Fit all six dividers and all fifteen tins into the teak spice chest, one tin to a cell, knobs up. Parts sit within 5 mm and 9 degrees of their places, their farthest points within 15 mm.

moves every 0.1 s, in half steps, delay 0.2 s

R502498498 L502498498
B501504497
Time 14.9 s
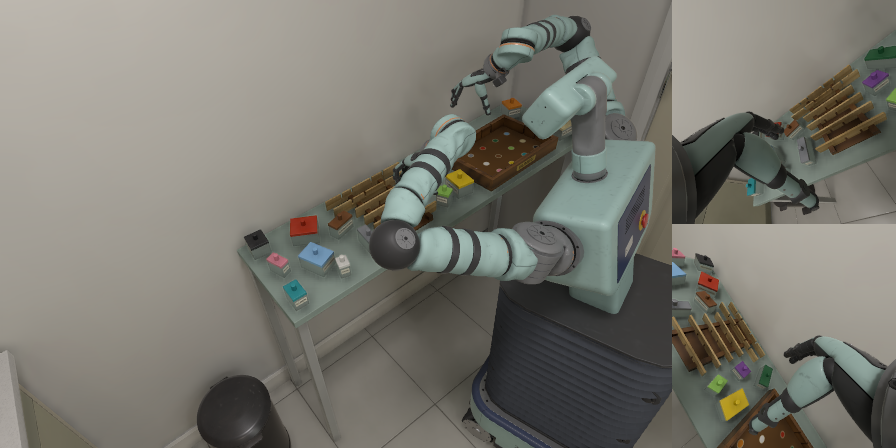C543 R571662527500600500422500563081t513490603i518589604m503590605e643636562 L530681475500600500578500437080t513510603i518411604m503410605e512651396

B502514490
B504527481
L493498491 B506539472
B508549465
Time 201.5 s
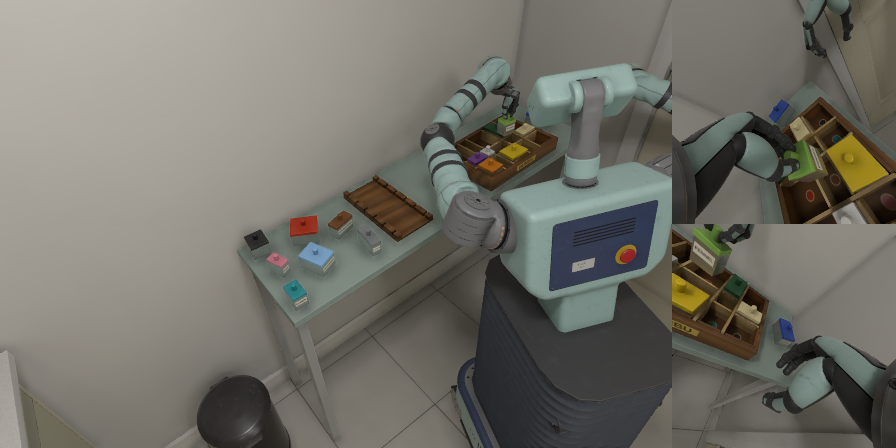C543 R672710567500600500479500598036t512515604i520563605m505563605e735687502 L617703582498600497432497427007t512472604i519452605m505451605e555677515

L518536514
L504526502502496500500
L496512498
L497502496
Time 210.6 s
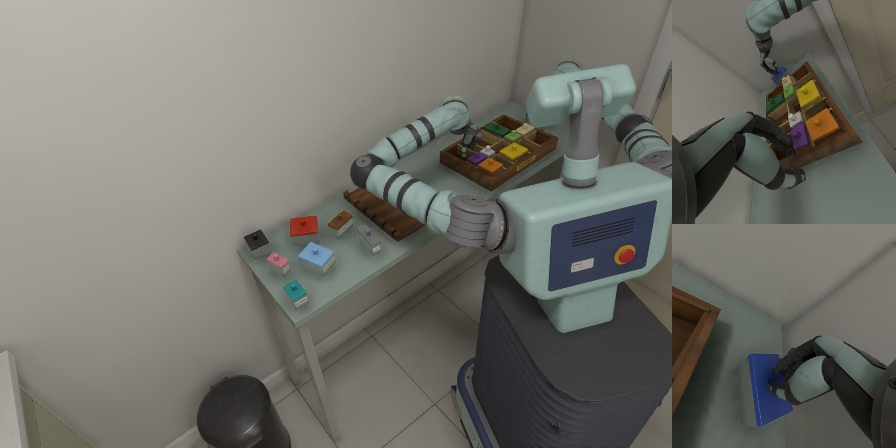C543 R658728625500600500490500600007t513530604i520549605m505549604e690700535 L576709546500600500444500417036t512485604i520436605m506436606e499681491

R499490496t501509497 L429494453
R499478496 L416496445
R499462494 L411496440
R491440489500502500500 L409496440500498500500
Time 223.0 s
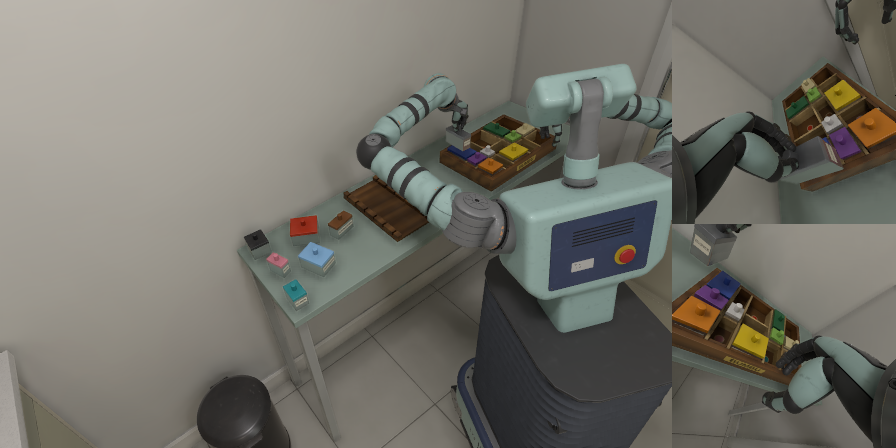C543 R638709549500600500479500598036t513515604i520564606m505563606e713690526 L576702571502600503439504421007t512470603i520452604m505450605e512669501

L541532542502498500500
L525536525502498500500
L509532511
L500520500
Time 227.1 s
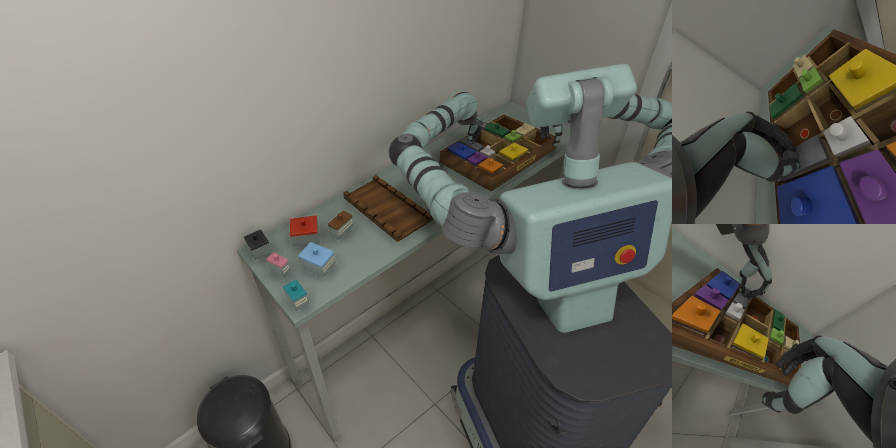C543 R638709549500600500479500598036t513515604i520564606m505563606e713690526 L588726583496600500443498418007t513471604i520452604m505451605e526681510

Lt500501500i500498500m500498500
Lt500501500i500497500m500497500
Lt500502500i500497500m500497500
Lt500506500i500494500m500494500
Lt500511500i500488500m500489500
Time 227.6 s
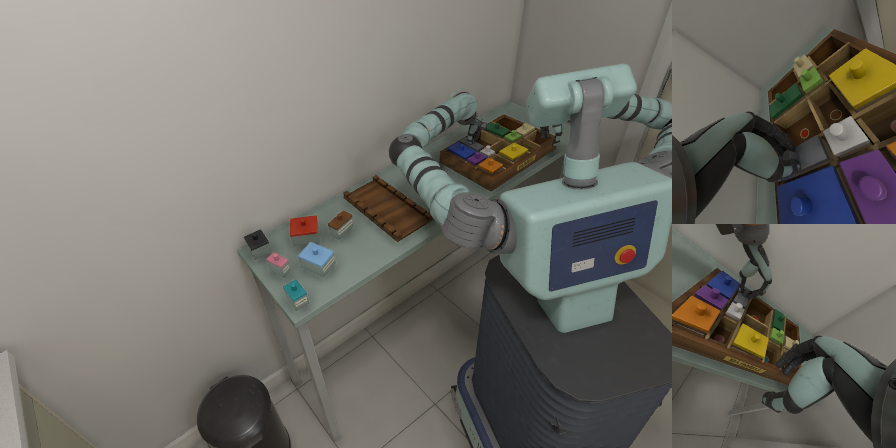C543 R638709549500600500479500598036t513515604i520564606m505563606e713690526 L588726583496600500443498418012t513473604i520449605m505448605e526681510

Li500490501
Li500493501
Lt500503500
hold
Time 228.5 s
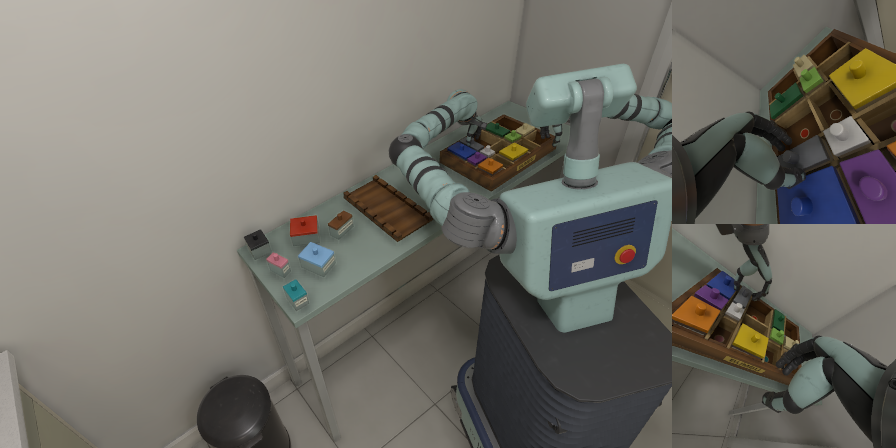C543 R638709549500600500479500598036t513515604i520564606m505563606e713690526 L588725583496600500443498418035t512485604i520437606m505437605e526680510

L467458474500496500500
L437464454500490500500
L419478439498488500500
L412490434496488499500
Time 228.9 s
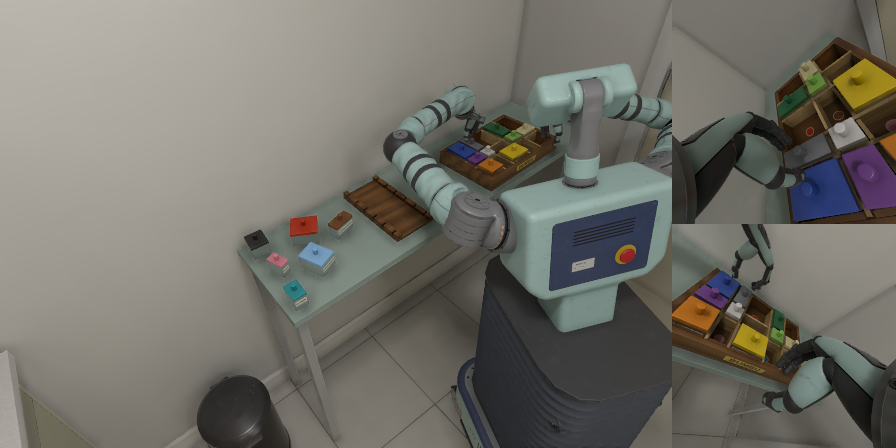C543 R638709549500600500479500598036t513515604i520564606m505563606e713690525 L582717578496600501446498416035t512485604i520437606m505437605e518674505

L410496434496488499500
L412498434496488501500
L414498434496488501500
L412500434496488501500
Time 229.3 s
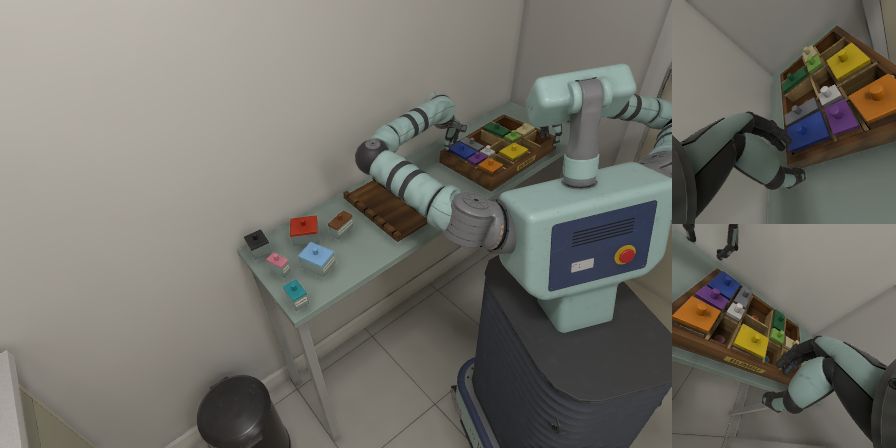C543 R638709549500600500479500598036t513515604i520564606m505563606e713690525 L562716564496600499454497412035t512485604i520437606m505437605e500671491

L412500434496488501500
L412498434494488499500
L412498434494488499500
L412500434496488501500
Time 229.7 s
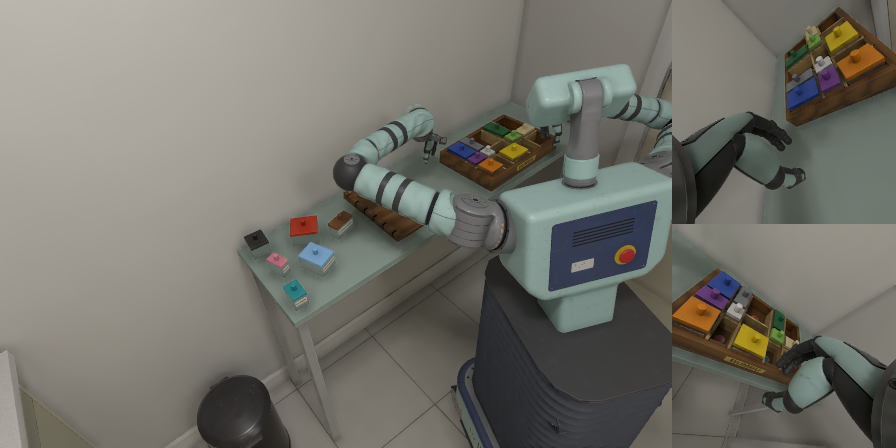C543 R638709549500600500479500598036t513515604i520564606m505563606e713690525 L543717549496600496462495408035t512485604i520437606m505437605e488669473

L412500432496488501500
L412498434496488499500
L414498434496488499500
L414498434496488501500
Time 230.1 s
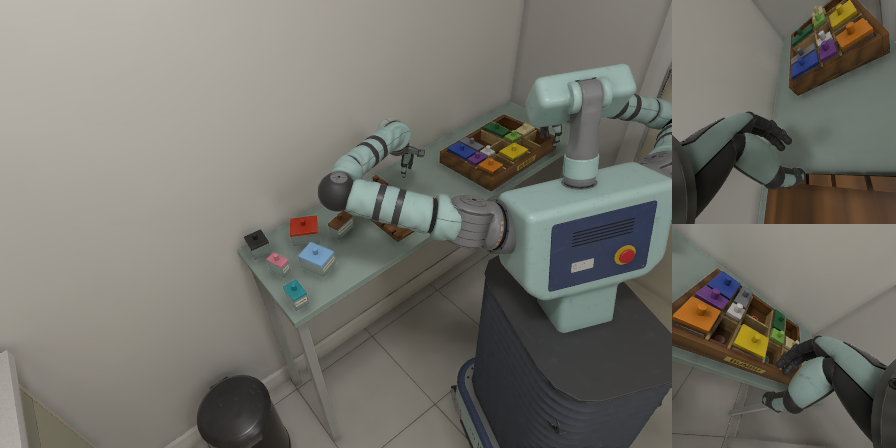C543 R638709549500600500479500598036t513515604i520564606m505563606e713690526 L524717535497600494470493405035t512485604i520437606m505437605e482665451

L414498434496488501500
L413498436496486499500
L413498436496486499500
L416498435496488499500
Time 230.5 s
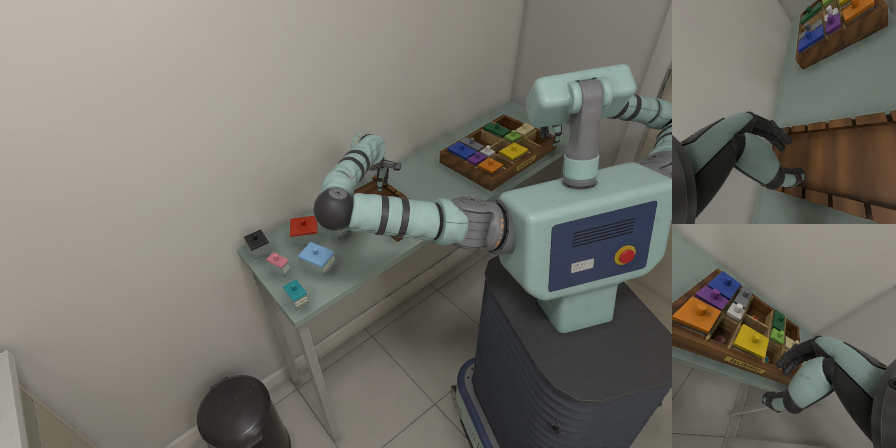C543 R638709549500600500479500598036t513515604i520564606m505563606e713690526 L504717520498600491480491402035t512485604i520437606m505437605e483660431

L419498437498490502500e517490444
L425500442498490502500
L443502456496492499500
L461504471498494500500
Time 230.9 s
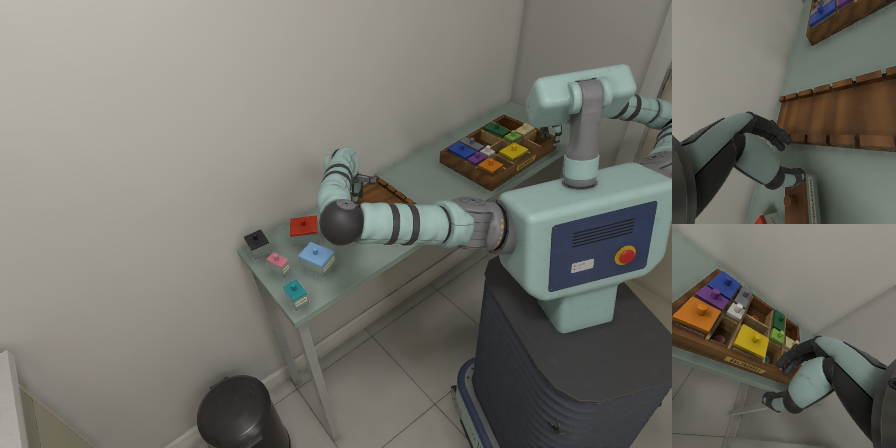C543 R637709549500600500479500598036t513515604i520564606m505563606e713690526 L486718506499599490488490401035t512485604i520437606m505437605e487656417

L482502484
L495498493
hold
hold
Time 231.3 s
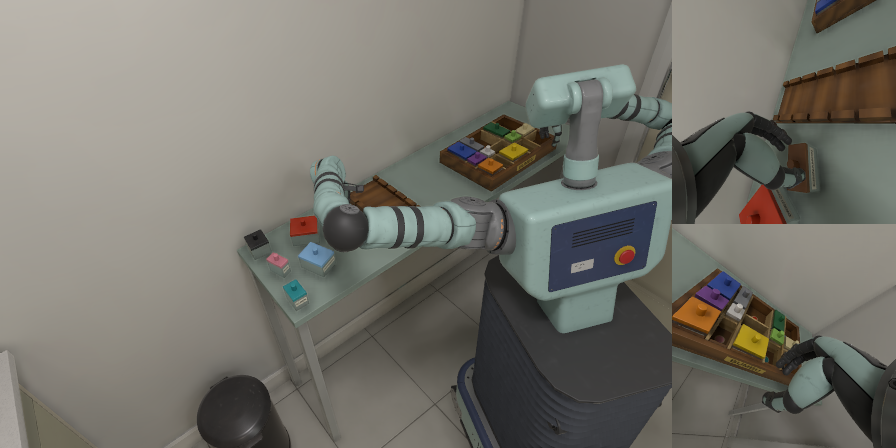C543 R637709549500600500479500598036t513515604i520564606m505563606e713690526 L480719502500599489491489401035t512485604i520437606m505437605e489656414

hold
hold
L504496499
L506496501
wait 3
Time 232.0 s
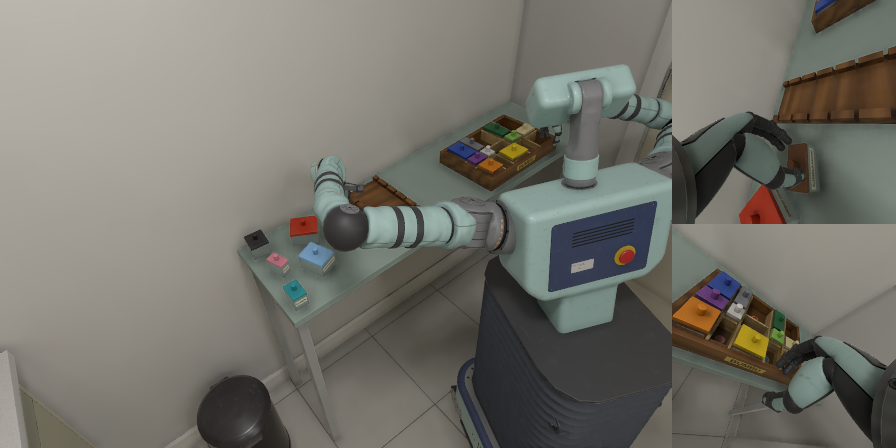C543 R637709549500600500479500598036t513515604i520564606m505563606e713690526 L481719503500599489491489401035t512485604i520437606m505437605e489656414

B503502501
B510507502
B515511503
L496504503498500500500 B513510502
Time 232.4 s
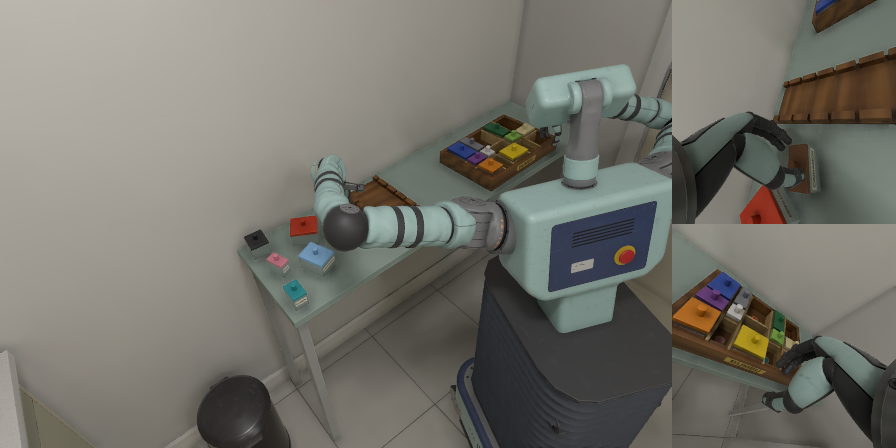C543 R636709550500600500478500598036t513515604i520564606m505563606e711691528 L480718503499599489491489401035t512485604i520437606m505437605e487656415

hold
hold
L512484487
hold
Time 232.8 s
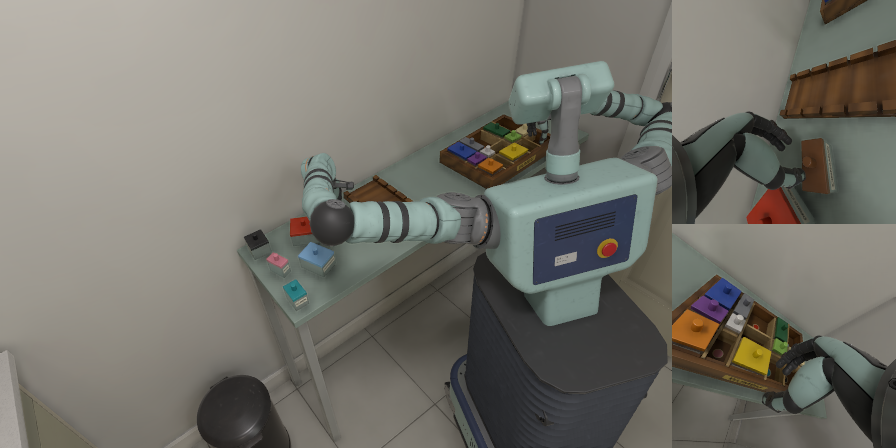C543 R631709554501600500478500598036t513515604i520564606m505563606e708690531 L475719507500599488492488401035t512485604i520437606m505437605e484655417

hold
hold
hold
hold
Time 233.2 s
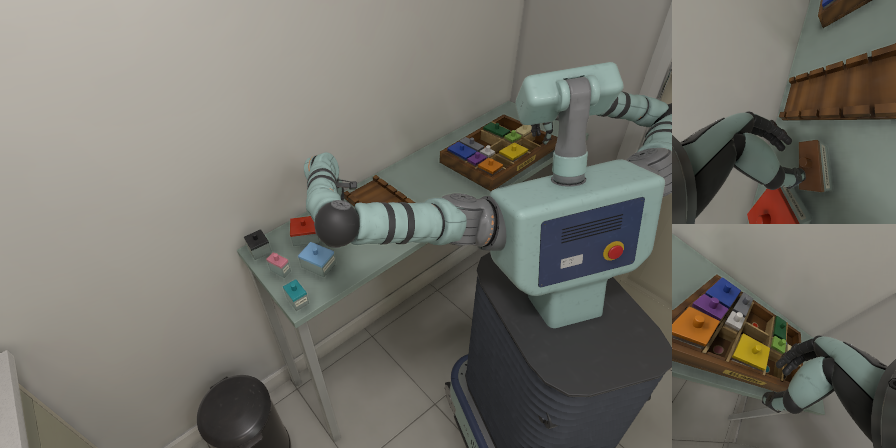C543 R632709554500600500478500598036t513515604i520564606m505563606e708691531 L476719506499599488492488401035t512485604i520437606m505437605e484656418

hold
hold
L502504498
L502510498
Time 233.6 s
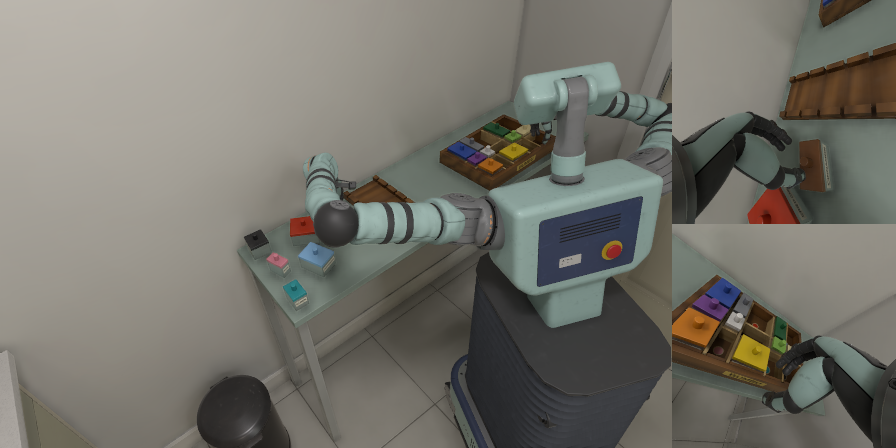C543 R632709553500600500478500598036t513515604i520564606m505563606e708690530 L476718506499599488492488401035t512485604i520437606m505437605e484656418

L502510498
L502508496
hold
hold
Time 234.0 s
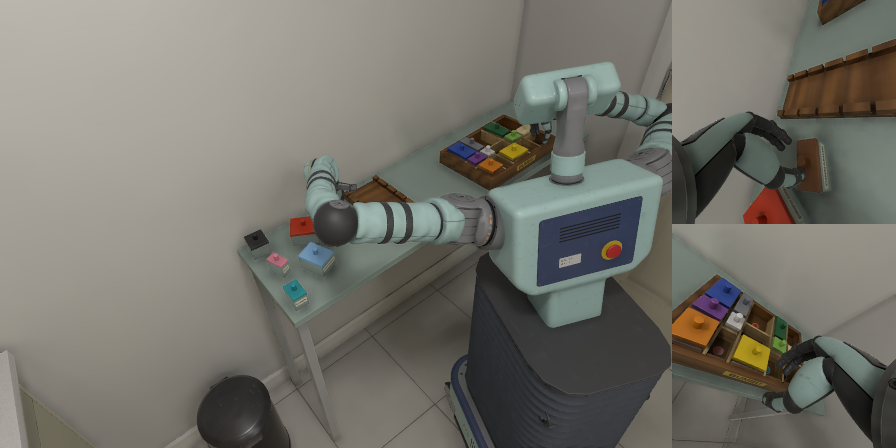C543 R632709553500600500478500598036t513515604i520564606m505563606e708690530 L476721506499599488492488401035t512485604i520437606m505437605e484656418

hold
L500506500t500494500i500506500m500505500
L500514500500498502500t500488500i500512500m500511500
L500516500t500488500i500513500m500511500
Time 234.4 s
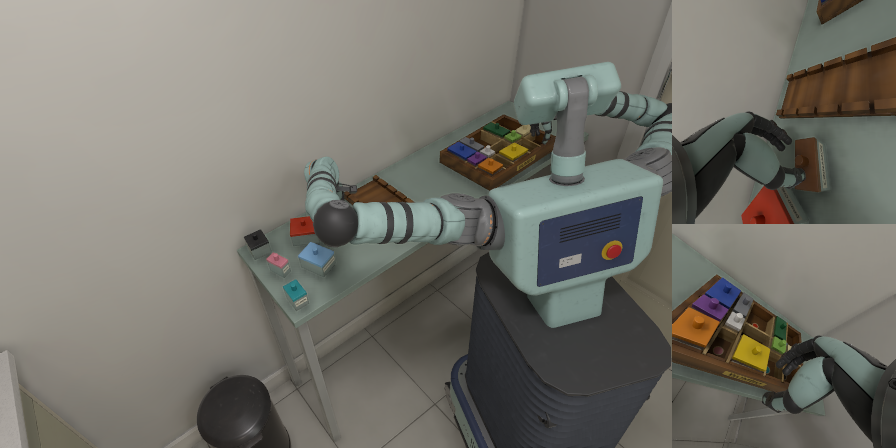C543 R632709553500600500478500598036t513515604i520564606m505563606e708690530 L476722506499599488492488401033t513484604i520438606m505438605e483656418

L500516500t500493500i500507499
L500516498t500497500i500504499m500505500
L502514498m500501500
L502508498t501495498i500503499m500501499
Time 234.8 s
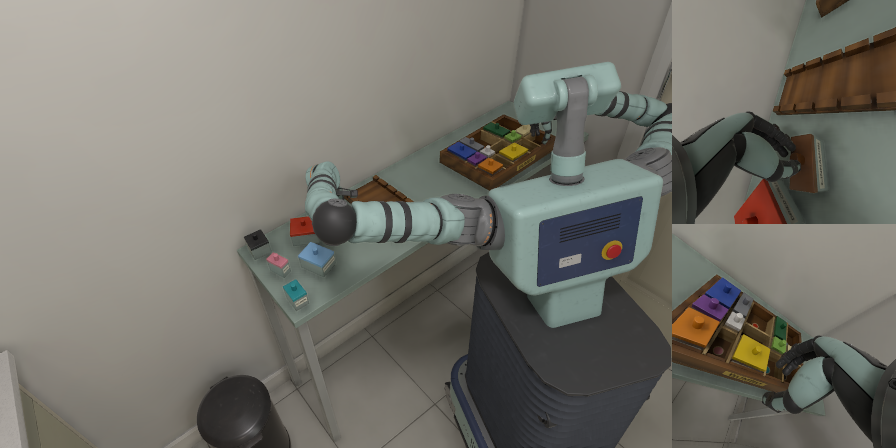C543 R632709553500600500478500598036t513515604i520564606m505563606e708690530 L475727506499599488493488401012t512474605i520450605m505449605e483656420

L500502498t501492498i499504499m500502499
Lt501491497i499506499m500503499
Lm500503499
Lt501490497i499507498m500503499
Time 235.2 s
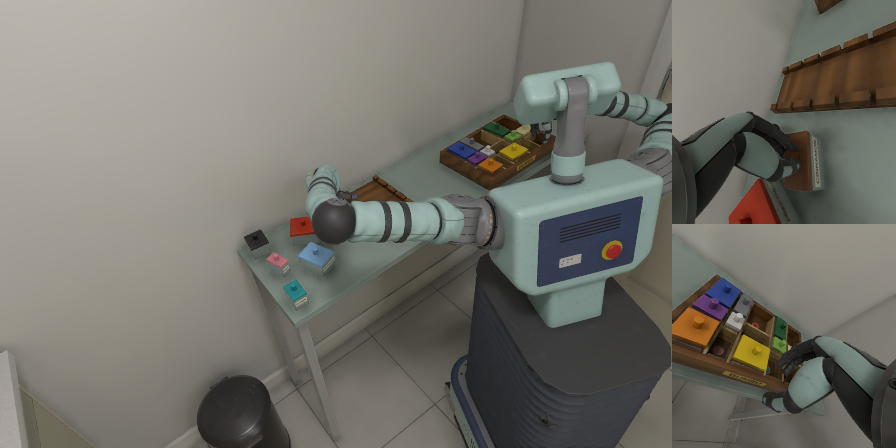C543 R632709553500600500478500598036t513515604i520564606m505563606e708690530 L475728506499599488493488401008t512472604i520451605m505451604e483656420

Lt501489497i499507498m500504499
R504496499 Li499507497
R522494503500494500500 L502498498498500500500t502488496m500504498
R546490506500488500500
R571492511500482500500e555536447 L502494498
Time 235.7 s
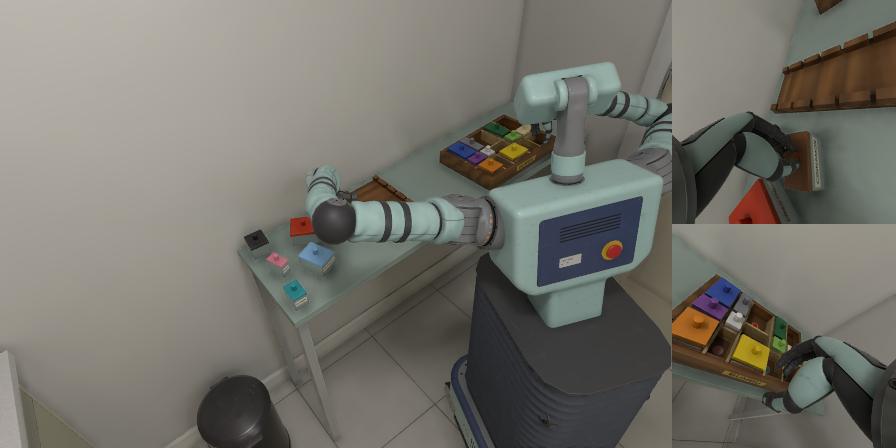C543 R634709554500600500476500597036t513515604i520564606m505563606e710691529 L475728506499599488493488401007t512472604i520452605m505451604e483656420

R591494516500476500500e561552429 L502490498
R602498519500474500500e556558425 L502472500t501493498i498505499m500502499
R606498520502472500500e539560428 L504452501
R603500517502472498500e523558443 L517432506i498506498
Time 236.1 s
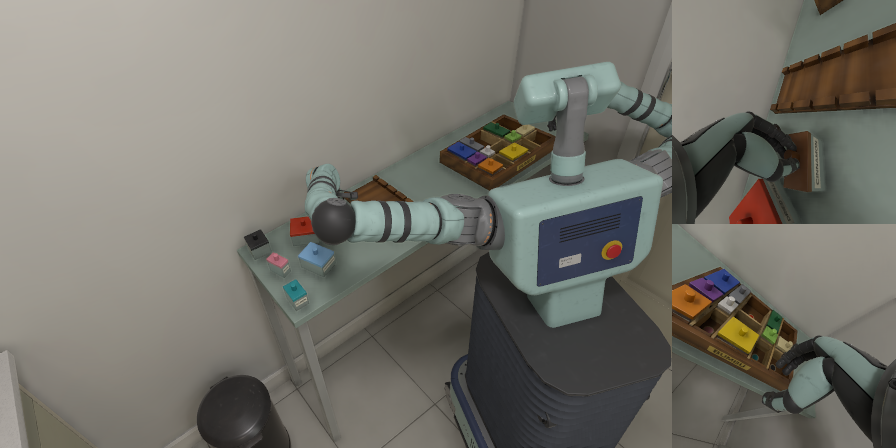C543 R652708558500600500460500592036t513515604i520564606m505563606e723701514 L475726506499599487493487401007t512471604i520451605m506451604e483656420

R595502516500476498500e512548457 L532418514502502500500
R573506513498482498500e503536474 L557436529502504500500t502492498i499507498m499504499
R547506508500488498500 L581462543502504498500t502490497i499508497m499504498
R522504503 L593482548502504498500t502489496
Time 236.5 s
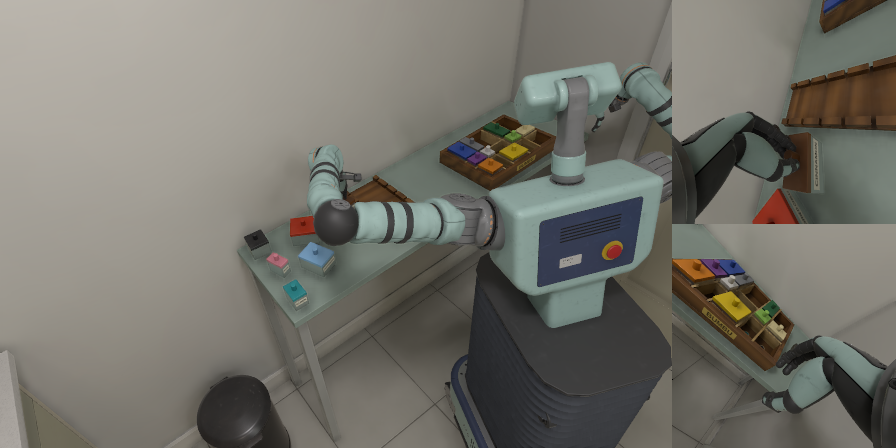C543 R672708562499600500444500583036t513515604i520564606m505563606e726712504 L483711510498599488491488401008t512471604i520452605m505451604e483655420

L595490546502504498500m500504498
L595490546502504498500t502488496i498508497
R500496498 L595490546502504498500
L597492549504504499500
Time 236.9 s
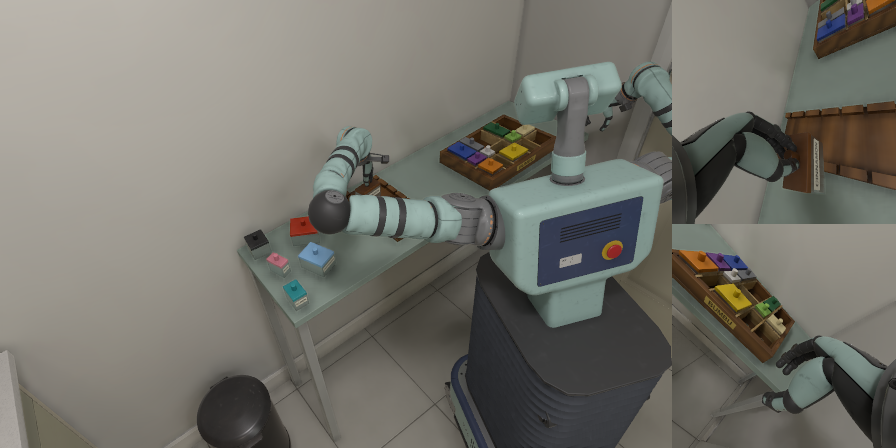C543 R675709562500600500442500581036t513515604i520564606m505563606e726713503 L504708521499599489488489401006t512471604i520452605m505452604e479658432

L597492549504504499500
L597492547502506498500e506518608
L595492546
L595490546504504501500
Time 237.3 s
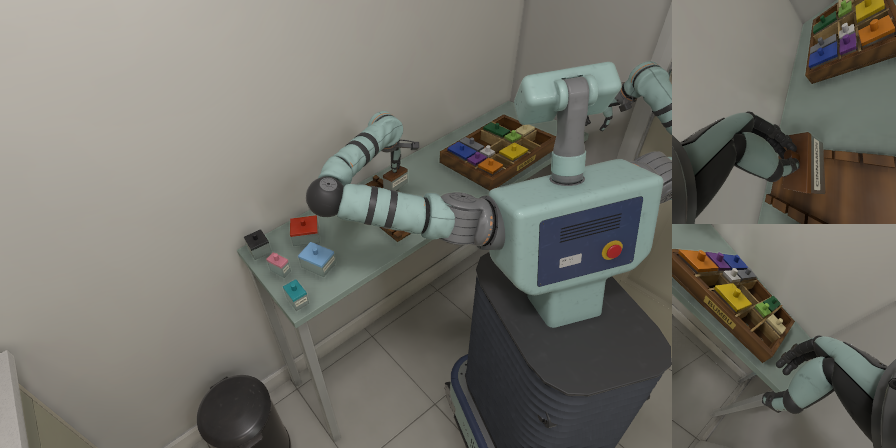C543 R675709562500600500442500581036t513515604i520564606m505563606e726713503 L525707533499600491484491402006t512471604i520452605m505452604e477664454

L597492547504504499500
L595492546504504499500
L595492546504504499500
L595490546502504498500
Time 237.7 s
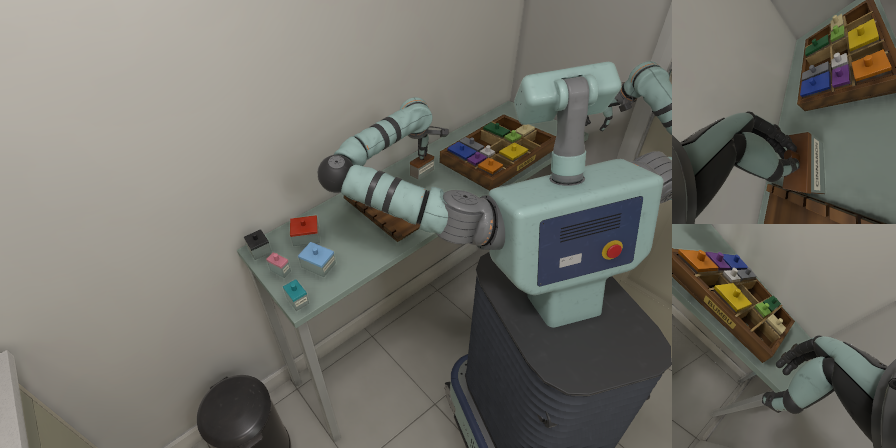C543 R675709562500600500442500581036t513515604i520564606m505563606e726713503 L546706544498600493482493402006t512471604i520452605m505452604e484666478

L595490548502506498500
L593492548504506499500
L593492546504504499500
L593492546504504499500
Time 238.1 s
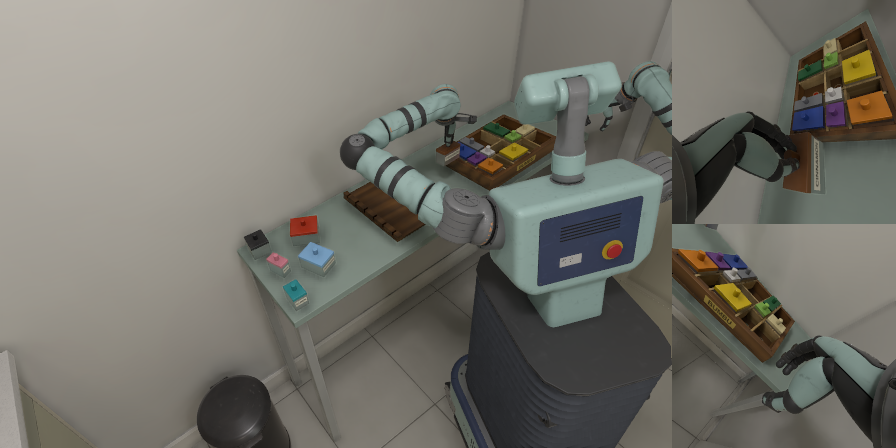C543 R675709562500600500442500581036t513515604i520564606m505563606e726713503 L568705556498600494478494403006t512471604i520452605m505452604e499666497

L593492548504504499500
L593492548504504499500
L591492548504504499500t502489497i498509497
L589496546504504499500
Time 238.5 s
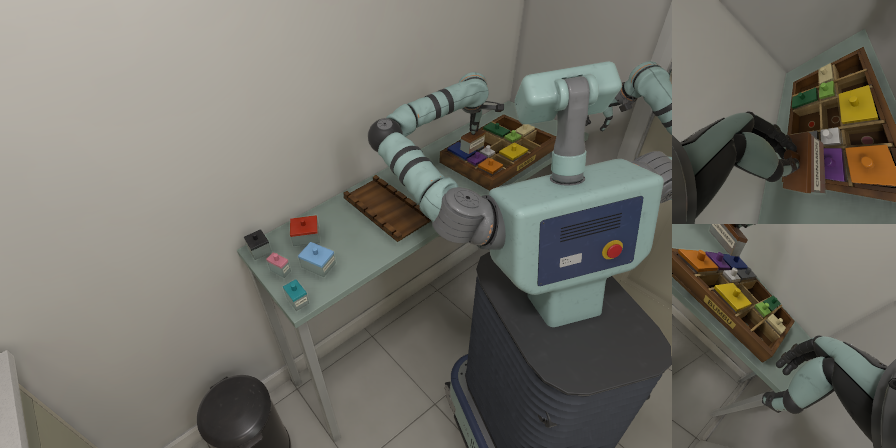C543 R675709562500600500442500581036t513515604i520564606m505563606e726713503 L589703567498600496475495403006t512471604i520452605m505452604e519665510

L583502543502504496500
L564522534502504496500
L543538526
L519536512
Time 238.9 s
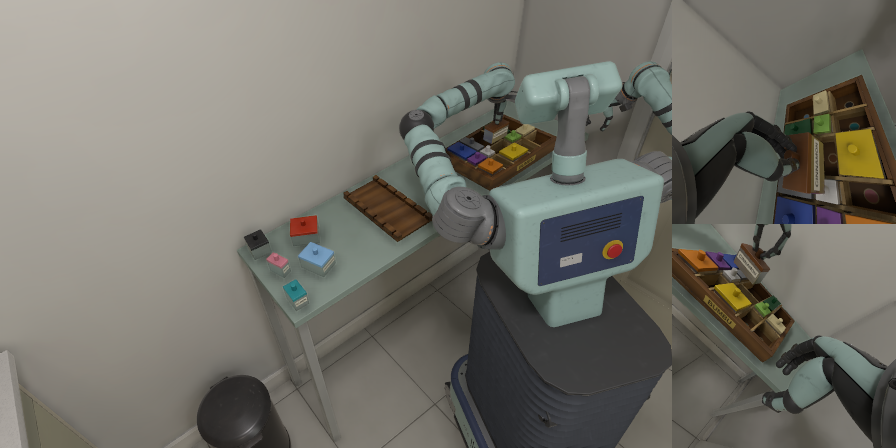C543 R675709562500600500442500581036t513515604i520564606m505563606e726713503 L608706577499600497472497404006t512471604i520452606m505452604e538668517

L502526502
L496512498
L496502498
L496498498502500500500
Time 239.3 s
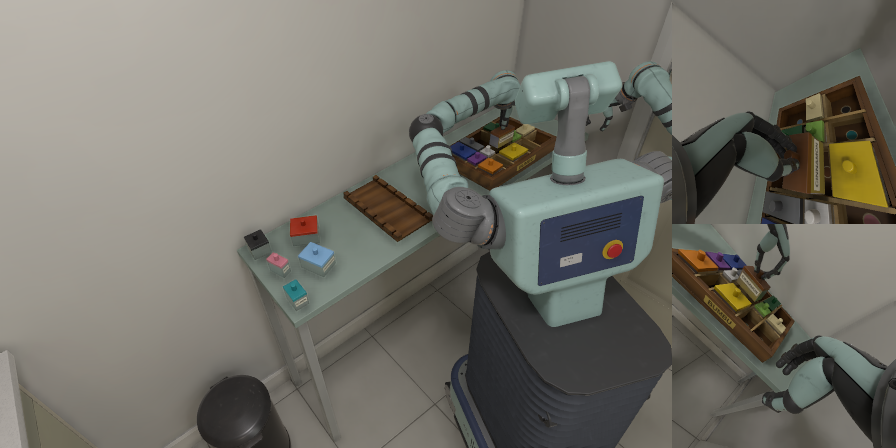C543 R675709562500600500442500581036t513515604i520564606m505563606e726713503 L611712579499600497472497404006t512471604i520452606m505452604e541672518

hold
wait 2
L498496498
R496496498
R494496497 Lt503489497i498510496
